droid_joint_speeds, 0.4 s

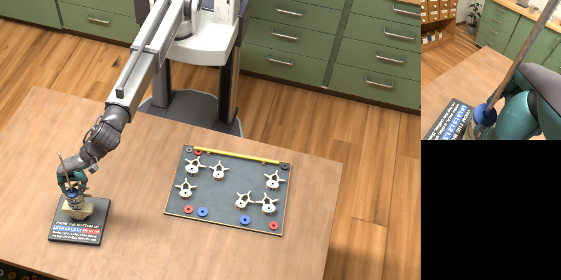R joints -3 94 223 -36 -73 93, 851 -62 174, 33 6 -94, 19 -98 0, 14, tips 16 23 122, 15 70 123, 7 33 75, -8 29 69, -17 31 61. Torso joints 629. Base. Camera 1570 564 1615, -58 -15 -80, -29 96 3

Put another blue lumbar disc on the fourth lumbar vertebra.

[0.01, 0.07, -0.064, 0.01, -0.05, -0.05, 0.76, 0.000, -0.018, 0.000, 0.000, 0.020, 0.000, 0.000, 0.002, 0.003, 0.000, 0.001, 0.005, -0.001, 0.001, 0.006, 0.000, 0.000, 0.000, 0.000]
